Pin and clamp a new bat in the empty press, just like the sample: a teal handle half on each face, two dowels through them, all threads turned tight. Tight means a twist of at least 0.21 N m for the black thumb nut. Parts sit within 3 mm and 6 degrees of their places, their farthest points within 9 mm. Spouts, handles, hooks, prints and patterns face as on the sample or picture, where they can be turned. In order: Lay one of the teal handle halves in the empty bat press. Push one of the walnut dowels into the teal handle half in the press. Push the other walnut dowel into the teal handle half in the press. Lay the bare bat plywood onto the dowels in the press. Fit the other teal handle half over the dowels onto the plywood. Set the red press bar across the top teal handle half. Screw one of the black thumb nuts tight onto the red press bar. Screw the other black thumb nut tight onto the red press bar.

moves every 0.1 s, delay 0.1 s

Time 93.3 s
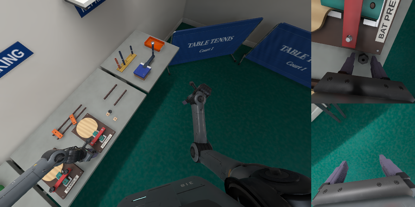C569 R565696331487598514581502559094e559650237 L384715231501600500587499451047e366593180

L500500500500500500460
L500500500500500500460
hold
hold
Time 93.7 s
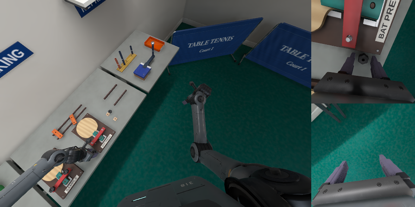C569 R565696331487598514581502559094e559650237 L384715231501600500587499451047e366593180

hold
hold
hold
hold
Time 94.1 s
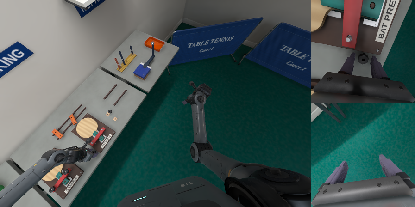C569 R565696331487598514581502559094e559650237 L384715231501600500587499451043e366593180

L500500500500500500465
hold
hold
hold
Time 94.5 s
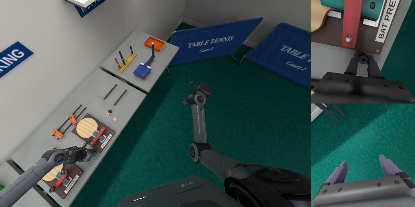C569 R565696331487598514581502559094e559650237 L384715231501600500587499451030e366593180

hold
hold
hold
L500498500
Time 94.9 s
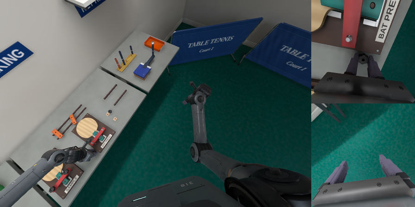C569 R565696331487598514581502559094e559650237 L384715231501600500587499451030e366593180

L500496500
L500491500
L500485500
L499478500
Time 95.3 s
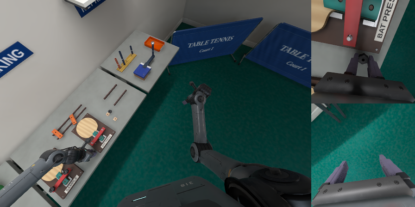C569 R565696331487598514581502559094e559650237 L384713231501600500587499451030e366591180

L499473501500499500500
L500472502500496500500
L500474504500493500500
L500477507500489500500
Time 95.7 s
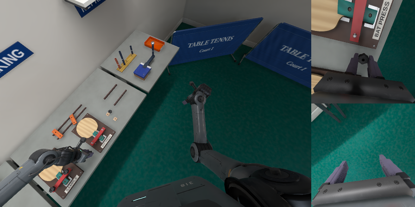C569 R565696331487598514581502559094e559650237 L384701231500600500589500455030e364584178

L500480508499486500500
L500485509499483500500
L500490510500482500500
L500494511500482500500
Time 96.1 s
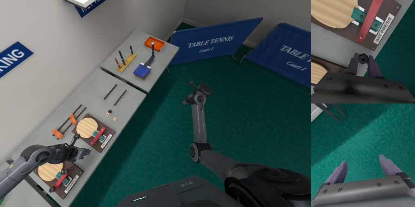C569 R565696331487598514581502559094e559650237 L384693235500600500597500477030e364581177

L500497510500482500500
L500499510500482500500
L499500510500481500500
L500500511500481500500
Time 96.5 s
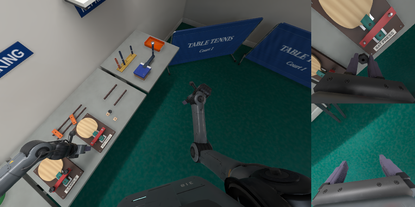C569 R565696331487598514581502559094e559650237 L384691240500600500600500505030e364583179

L500501511500482500500
L500502511500482501500
L500502510500482501500
L500504509500484500500
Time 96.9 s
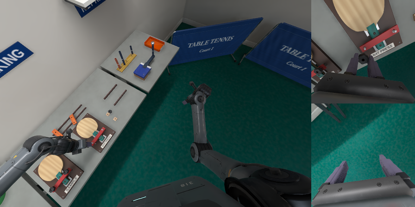C569 R565696331487598514581502559094e559650237 L384692244500600500595500533030e364587182

L500506507500487500500
L500507505500491500500
L500507503500494500500
L500506501500497500500
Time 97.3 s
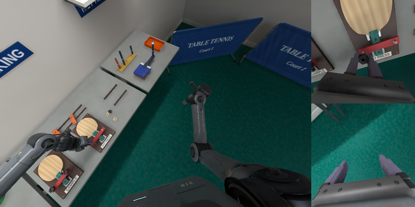C569 R565696331487598514581502559094e559650237 L384695247500600500587500549030e365591185

L500506500
L500504500
L500502500
hold
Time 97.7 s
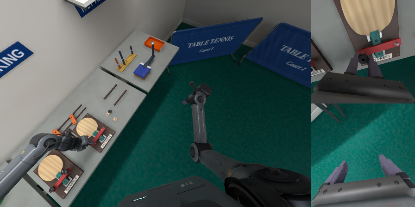C569 R565696331487598514581502559094e559650237 L384697247500600500586500550030e366592185

hold
hold
hold
hold
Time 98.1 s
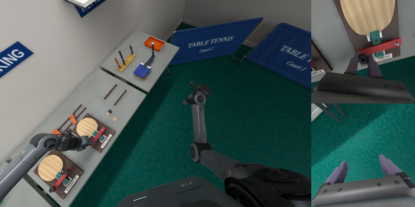C569 R565696331487598514581502559094e559650237 L384697247500600500586500550030e366592185

hold
hold
L500501501500499500500
L500503501
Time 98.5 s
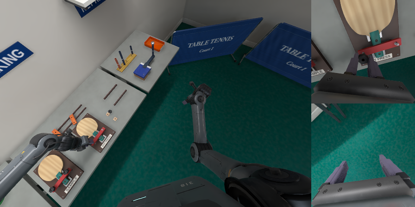C569 R565696331487598514581502559094e559650237 L384697247500600500586500550030e366592185

L501504500
L500505500
L500506500
L500506500
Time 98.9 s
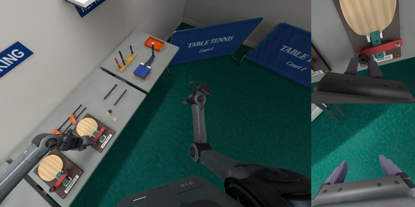C569 R565696331487598514581502559094e559650237 L384698248500600500586500551030e366594186

L500505500
L501505500
L501505500
L501504500
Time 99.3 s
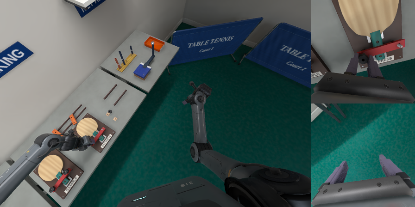C569 R565696331487598514581502559094e559650237 L384701248500600500586500551030e366595186

hold
hold
L501501500500513500500
L501501500500528500500
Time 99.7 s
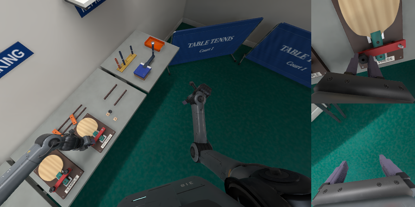C569 R565696331487598514581502559094e559650237 L384702248500600500587500549030e367595186

L501501500500538500500
L501501500500544500500
L502501500500546500500
L502501500500547500500
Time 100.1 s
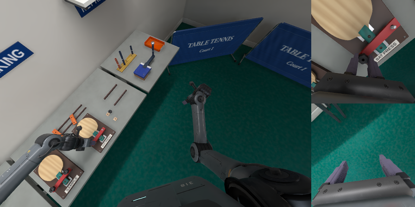C569 R565696331487598514581502559094e559650237 L384702248500600500600500492030e366595187

L502501500500547500500
L502501500500547500500
L502501500500547500500
L502501500500546500512
